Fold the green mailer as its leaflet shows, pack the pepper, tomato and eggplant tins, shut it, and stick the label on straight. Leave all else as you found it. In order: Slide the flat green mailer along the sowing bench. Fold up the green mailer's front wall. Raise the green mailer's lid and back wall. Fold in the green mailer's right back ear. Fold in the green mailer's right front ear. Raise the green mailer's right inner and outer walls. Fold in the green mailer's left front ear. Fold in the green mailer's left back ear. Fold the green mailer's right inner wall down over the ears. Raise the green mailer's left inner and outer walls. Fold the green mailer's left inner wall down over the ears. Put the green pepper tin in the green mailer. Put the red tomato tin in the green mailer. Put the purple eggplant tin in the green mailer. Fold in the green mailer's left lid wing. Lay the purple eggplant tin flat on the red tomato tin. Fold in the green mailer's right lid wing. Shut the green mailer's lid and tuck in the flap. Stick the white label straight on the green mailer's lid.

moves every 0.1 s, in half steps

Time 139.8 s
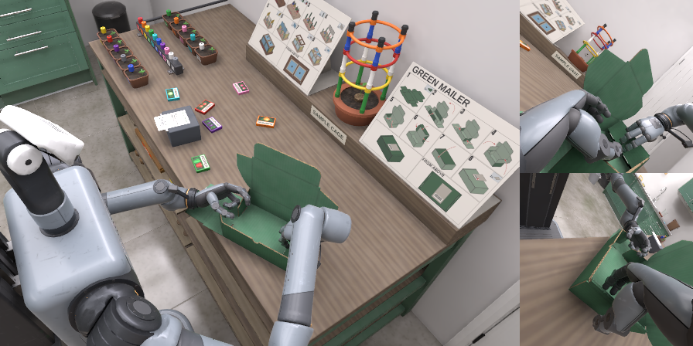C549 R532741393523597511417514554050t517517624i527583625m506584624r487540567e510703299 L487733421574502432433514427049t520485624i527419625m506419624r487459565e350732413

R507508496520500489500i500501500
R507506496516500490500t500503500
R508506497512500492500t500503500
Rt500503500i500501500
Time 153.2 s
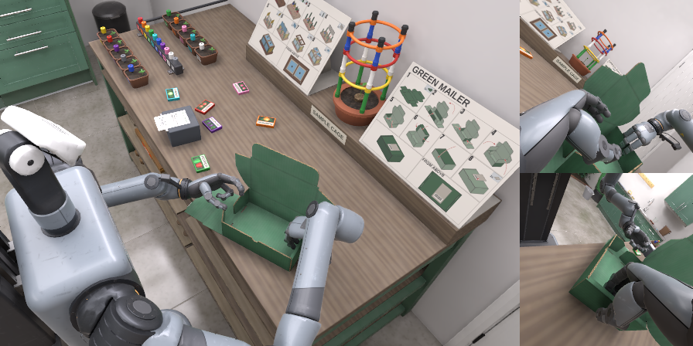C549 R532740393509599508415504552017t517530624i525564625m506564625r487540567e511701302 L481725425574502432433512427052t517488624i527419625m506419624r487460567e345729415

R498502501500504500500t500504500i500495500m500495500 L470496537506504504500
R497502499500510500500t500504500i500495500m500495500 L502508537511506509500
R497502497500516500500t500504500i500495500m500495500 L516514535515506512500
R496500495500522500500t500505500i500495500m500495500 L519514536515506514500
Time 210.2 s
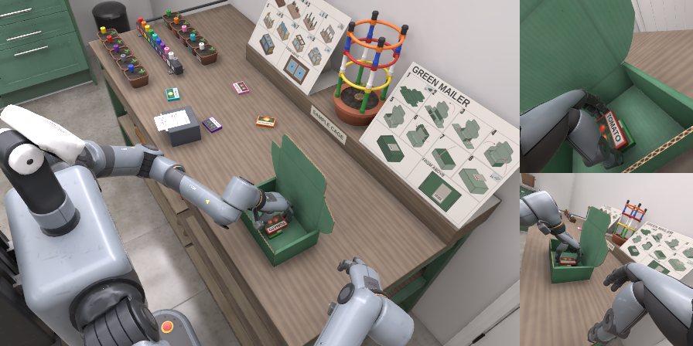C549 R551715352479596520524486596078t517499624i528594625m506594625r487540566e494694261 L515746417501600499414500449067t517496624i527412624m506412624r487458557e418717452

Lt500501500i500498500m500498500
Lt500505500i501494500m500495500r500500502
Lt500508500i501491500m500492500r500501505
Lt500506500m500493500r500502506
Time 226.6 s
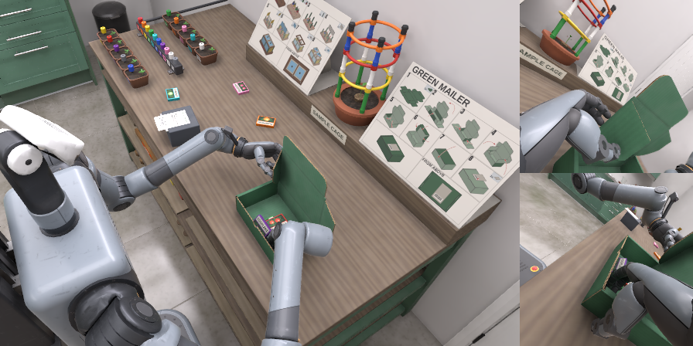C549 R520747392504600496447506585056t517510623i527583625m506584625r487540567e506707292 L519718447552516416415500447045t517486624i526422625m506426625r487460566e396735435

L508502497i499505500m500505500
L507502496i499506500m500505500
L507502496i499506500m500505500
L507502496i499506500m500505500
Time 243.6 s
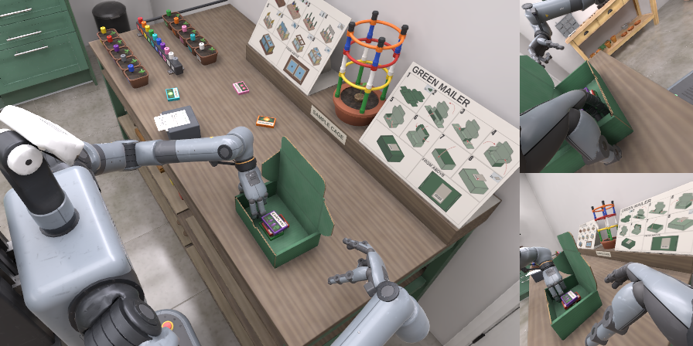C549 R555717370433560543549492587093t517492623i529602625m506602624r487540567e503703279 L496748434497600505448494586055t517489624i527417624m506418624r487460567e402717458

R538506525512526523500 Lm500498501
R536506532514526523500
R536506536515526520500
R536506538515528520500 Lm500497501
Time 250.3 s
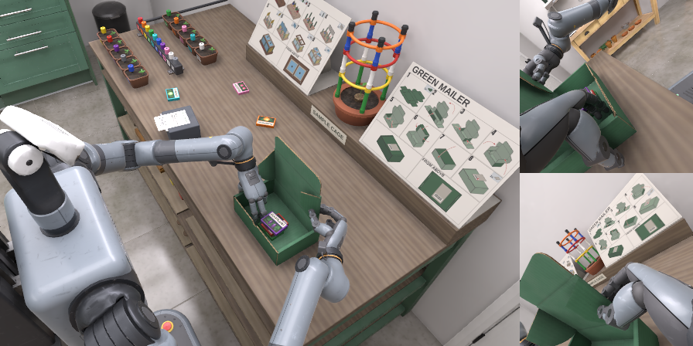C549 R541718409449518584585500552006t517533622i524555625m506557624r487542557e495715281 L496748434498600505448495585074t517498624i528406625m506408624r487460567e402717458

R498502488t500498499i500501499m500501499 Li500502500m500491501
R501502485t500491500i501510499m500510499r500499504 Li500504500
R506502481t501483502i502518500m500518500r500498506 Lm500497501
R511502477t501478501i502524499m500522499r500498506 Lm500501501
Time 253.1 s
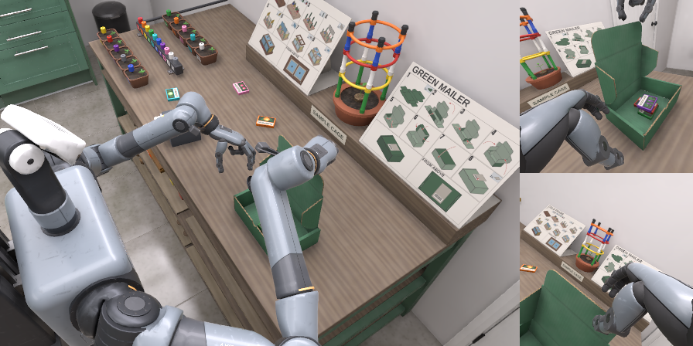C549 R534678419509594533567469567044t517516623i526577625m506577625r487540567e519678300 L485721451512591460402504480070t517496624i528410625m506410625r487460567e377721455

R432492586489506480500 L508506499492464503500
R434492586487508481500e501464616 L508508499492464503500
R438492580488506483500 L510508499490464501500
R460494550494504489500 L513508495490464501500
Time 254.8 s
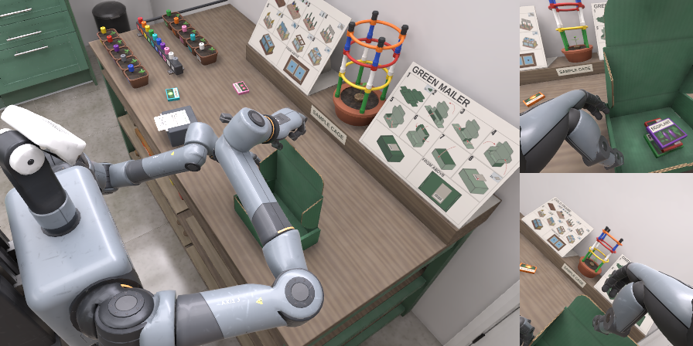C549 R520676436524594524567466566044t517516623i526577625m506577625r487540567e519671326 L497729443530586460424496435070t517496624i528410625m506410625r487460567e384730445

hold
hold
R501530496500502500500 L503508501500502500500
R497558491500506500500 L504514501500504500500
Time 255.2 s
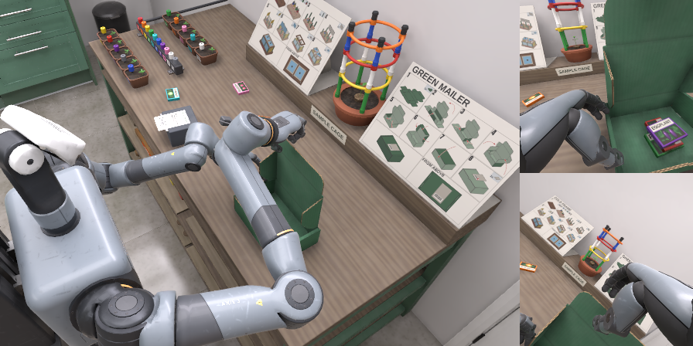C549 R520680436524594524567466566044t517516623i526577625m506577625r487540567e519672326 L497730444530586459424496435070t517497624i528410625m506410625r487460567e384730445

R483558480500506500500 L504518501500506500500
R465540472500504500500 L503520503
R450524466e501510485 L503520501500502500500
R443518462501500502500 Lt497497500
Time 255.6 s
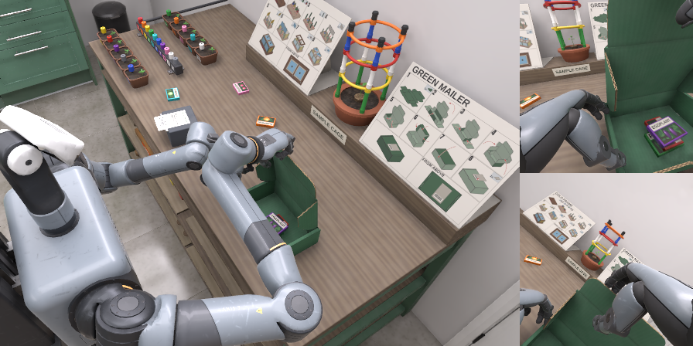C549 R512687429525594524569465563045t517516623i526578625m506577625r487540567e519678323 L498731444529586458422496438072t520499624i528410625m506410625r487460567e384730445

R443518462i500499500 Lt496497500
R444524464 Lt495496500
R444530466501498502500i500497500 Lt495495500
R446534466 Lt494495500
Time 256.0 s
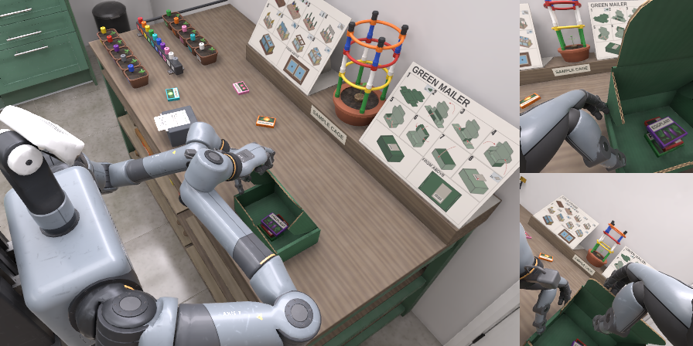C549 R499693421524594526569465564045t517516623i526579625m506577625r487540567e518682320 L498731444529586458422496438072t519499623i528410625m506410625r487460567e383730445

R450540466e498518488 Lt494494500
R452546470499500504500i500497500e497520491
R455552473i500496500e495526491 Lt493493500
R459556474501498502500
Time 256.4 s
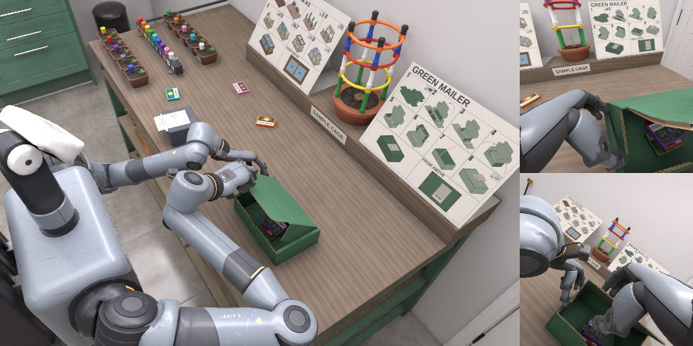C549 R488702414523594526569465563045t517516623i526577625m506577625r487540567e517687318 L498731444529586458422496437072t519499623i528410625m506410625r487460567e384730445

R464558476501498502500 Lt493493500i500501500
R468562479i500497499 Lt493492500
R471566482501500502500 Lt492492500
R473570484e493526485
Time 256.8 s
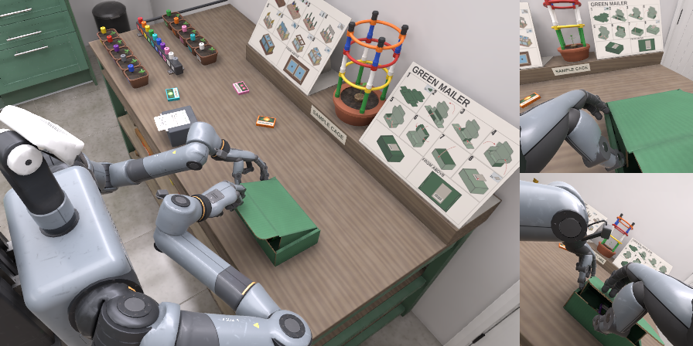C549 R481716409522594528569465563044t517516623i526575624m506578625r487540567e515694315 L498731444529586458422495437072t518498623i528410624m506410625r487460567e384729445

R478572486501498502500 Lt492491500
R486568490
R494544494i500501500 Lt492491500
Ri500502500 Lt493490500
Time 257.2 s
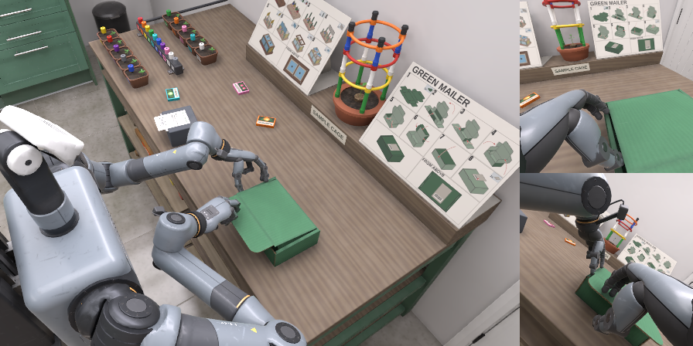C549 R478727407521593529569465564044t517516623i526575624m506579625r487540567e513699312 L498731443528586457422495438071t517498623i527410625m506410625r487460567e384729445

Rm500497499
R503502503
R504506505501498502500t500503501i500498501m500496500
R510520509506486504500t500508500i499492500m500492500 Lt493490500
R515534512511474507500t500512500i499489500m500488500
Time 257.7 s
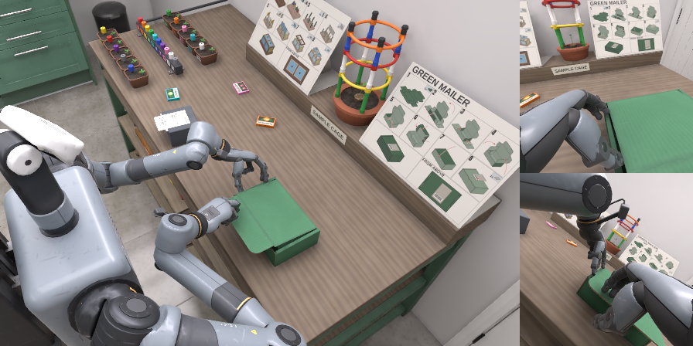C549 R478728408519593531566465566038t517519624i526573625m506575624r487540567e513699309 L498731443528586457422495438071t517497623i527410625m506410625r487460567e384729445

R517538507515470506500t500512500i499488500m500489501 Lt493490500
R516540503516470503500t500510500i499490500m500489501e500480424
R513538502519472500500t500503500i500495500m500496501e492488433 Lt494490500
R511538502522476497500t500504500i500497500m500494500e485502444 L501520504t494490500
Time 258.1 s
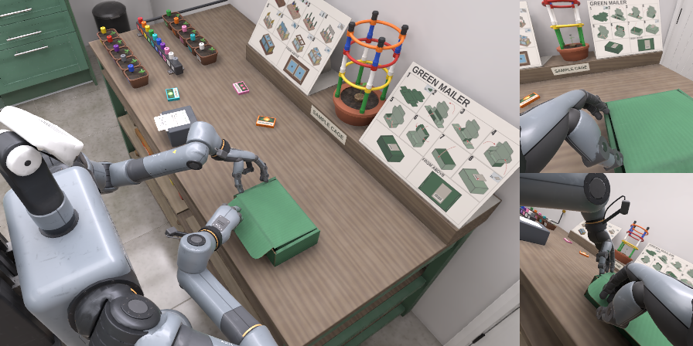C549 R480734409510588546552456573013t517531624i525561625m506562625r487540567e513695294 L498731443528586457422495438070t516497623i527411625m506410625r487460567e384729445

R512536504525486492500t500503499i500498499m500498499
R513532506525494487500t501512496i499494498m500495498r500500498 Lt494490500
R514526510526498485500t502518494i499490497m500492497r500500497
R517522513525500485500t501516494r500500497
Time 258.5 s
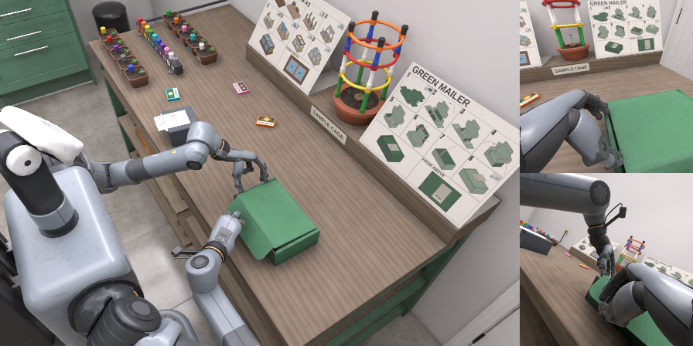C549 R482739411514577563542438566000t518542621i524555623m506556622r487540565e508701288 L498731443528586457422495438070t516497624i527411625m506410625r487460567e384729445

R514516510514500491500t501509496r500500497
R508510506505500496500t499490504i500504502m500506504r500500503
Rt499490504i500504501m500508505 Lt495490500
Rm500509505
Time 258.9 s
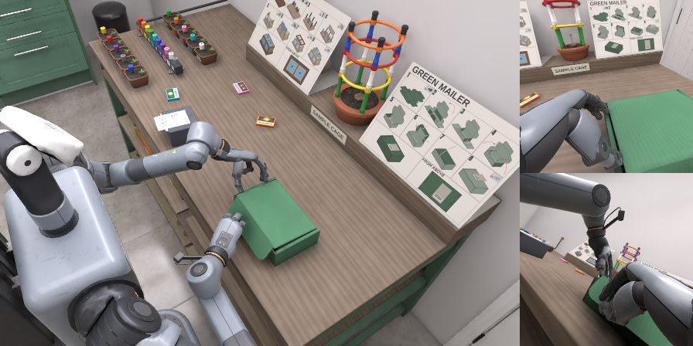C549 R483740411518571568539432562001t517538623i524557625m506555622r487540566e506704287 L498731443528586457422495438069t516496624i527411625m506410625r487460567e384729445

Ri500502500m500509504
Rm500507503
R503502503m500507503 Lt494495500i500498500m500498500
R496492499498500501500m500507503 Lt494502501i501492500m500492500
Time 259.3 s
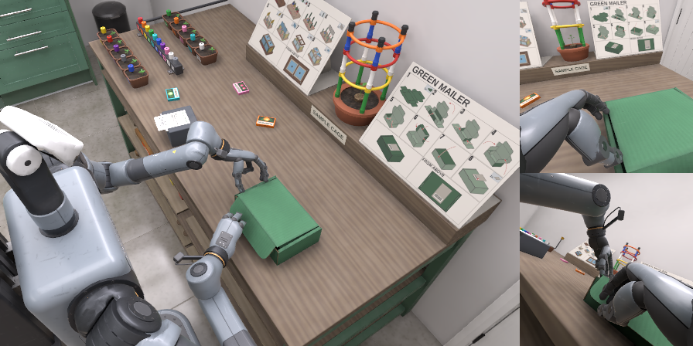C549 R483740411518571568539432562007t516535624i525559625m506559624r487540567e506704287 L498731443528586457422495438067t517494624i527410625m506410625r487460567e384729445

R485484494498502501500e504494501 Lt494508501i501487500m500487500
R482482489496506501500 Lt495515498i501487499m500486500
R480482486494510500500 Lt494519495
R477482482493516498500m500501501 Lt494516494i500497499
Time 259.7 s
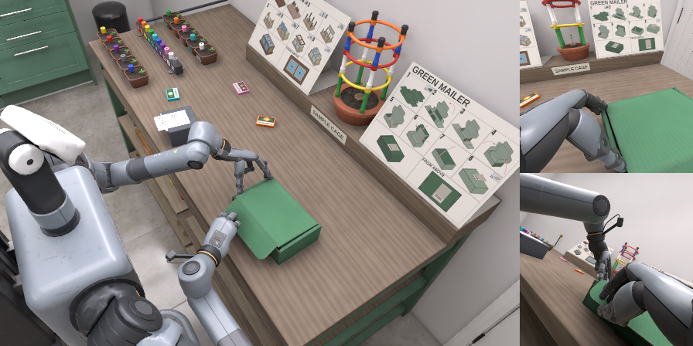C549 R480736409520574565542434562010t516535624i525559625m506563626r487540567e506704287 L498731444528586457422495438096t517507624i529395624m506394625r487460567e384729445

R478482480495522497500 L499510496t495511495
R485484480494528496500m500498499 L499484498t497507496
R494486483492532494500m500497499 L501456502502502499500t500503499
R501486485492534494500m500497498e476546542 L503432516505508496500t503497502
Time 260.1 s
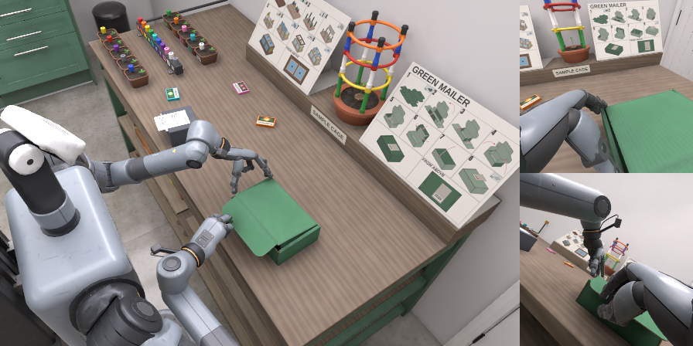C549 R477733404534576556552436556009t516535624i525559625m506562626r487540567e502713291 L498728444529586458422496438096t512518618i529394623m506393625r487460567e385729446

R504486486494532494500m500497499e477540544 L506424530508514491500t505495503
R502492493496520495500m500498499e484526529 L510420543509520489500
R501498497497508497500e491510511 L511418551511522488500
L512416553512524485500
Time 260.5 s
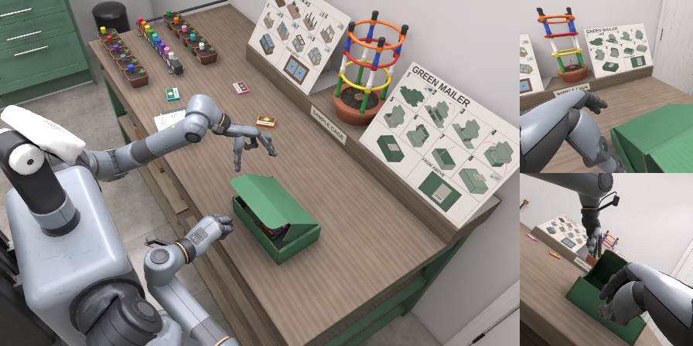C549 R478731402544577547558436550008t516535624i525559625m506560625r487540567e498718297 L500711453529587460414506449096t516513621i529394623m506393625r487460567e390722454

L510422549512522485500
L506452530508514491500
L501484510
hold
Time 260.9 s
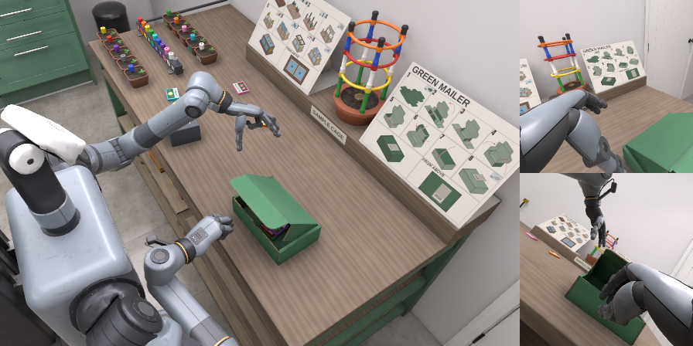C549 R478731402544577546558436550008t516535624i525559625m506559625r487540567e498718297 L502700459531587462410514460096t517513622i529394623m506393625r487460567e394717459

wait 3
L500502500
hold
L500502500
hold
hold
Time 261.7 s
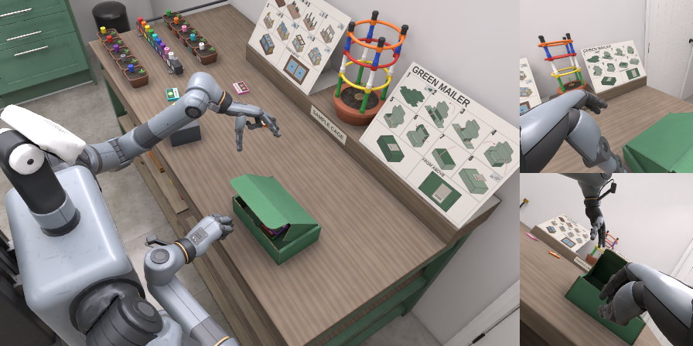C549 R478731401544577547558436550008t516535624i525559625m506559625r487540567e498718297 L502700459531587462410514459096t517513622i529394623m506393625r487460567e394717459

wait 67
R502500499 L502502499498500501500
R509500497500494500500 L508510497491502511500
R515500495500488500500 L515516493483502525500
R513500495501490502500 L520520489479502530500
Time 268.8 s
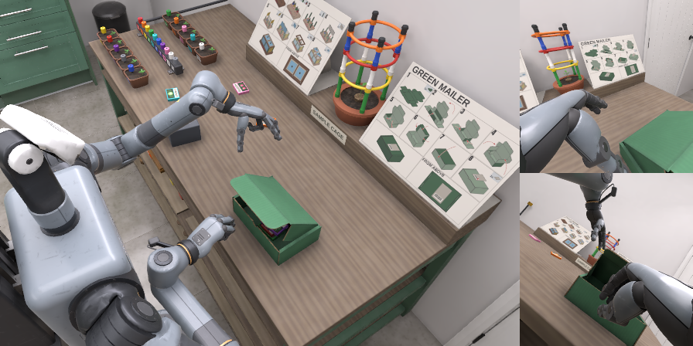C549 R479731401543576548555436553008t516535624i525559625m506559625r487540567e500715294 L503702459523587456409503459096t517513622i529394623m506393625r487460567e397715460

L520522489479504530500
L518522492480504528500
L516522492480502528500
L518524490481502530500
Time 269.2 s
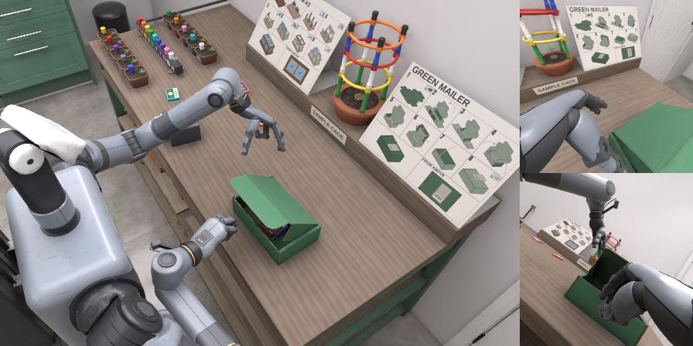C549 R480731401541577549555436554008t516535624i525559625m506559625r487540567e501714292 L506707456503581442410477463096t517513622i529394623m506393625r487460567e407711462

L518522490481502530500
L518522490478502529500
L518524490478504529500
L518524490480504528500
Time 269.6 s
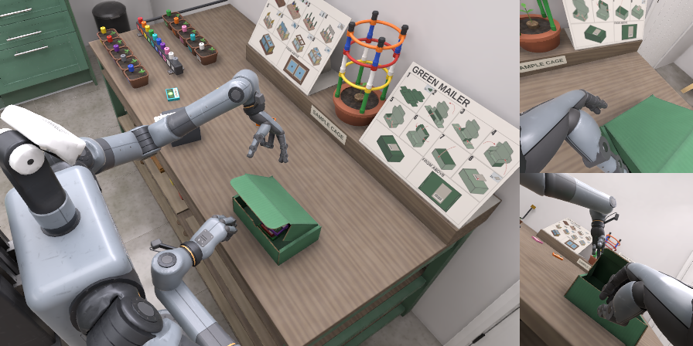C549 R480731401541577549555436554008t516535624i525559625m506559625r487540567e501714292 L509712454484569430418451470096t517513622i529394623m506393625r487460567e417706461

L519524487480502528500e543472496
L526526478481502530500e544464498
L533524468482502527500
L545518447489502517500
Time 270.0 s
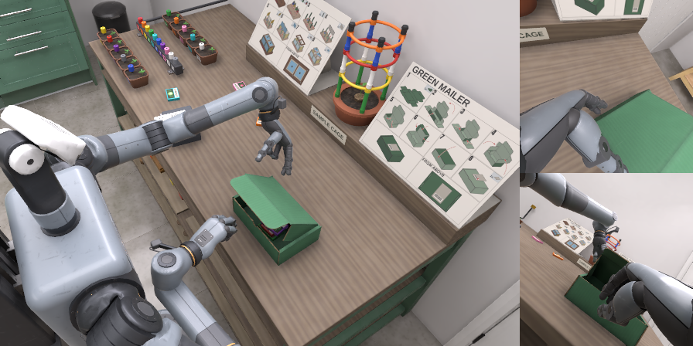C549 R480731401541577549555436554008t516535624i525559625m506559625r487540567e501714292 L514717449470553421430431481096t517513622i529394623m506393625r487460567e428700459

L553514427
L544522430504500499500
L529532448506502494500
L509538470511504488500
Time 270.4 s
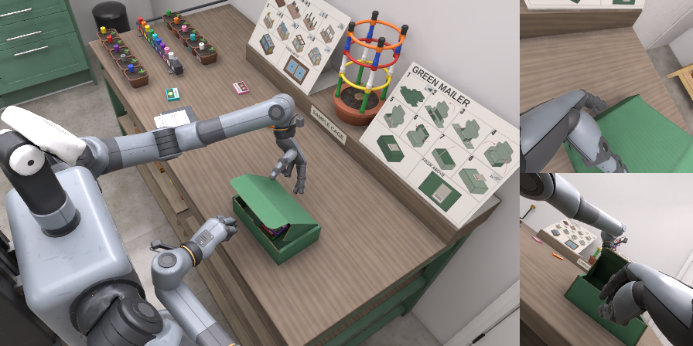C549 R480731401541577549555436554008t516535624i525559625m506559625r487540567e501714292 L524722435468553422430430482096t517513622i529394623m506393625r487460567e435700453

L493538485515506482500
L485528492518506477500
L483516493520508472500
L482512491522506471500
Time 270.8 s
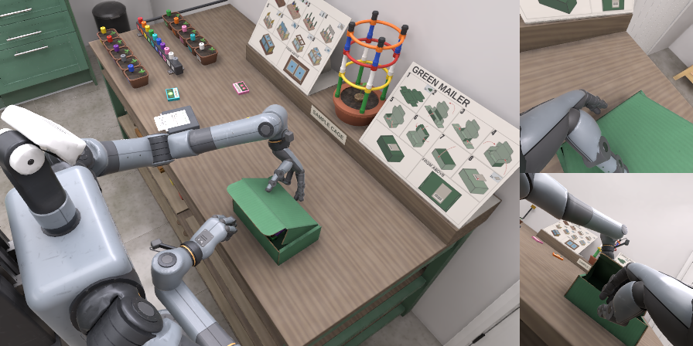C549 R480731401541577549555436554008t516535624i525559625m506559625r487540567e501714292 L522729433474567431419446478096t517513622i529394623m506393625r487460567e427708454

L482510491521506474500
L489508493511504483500
hold
L500502500
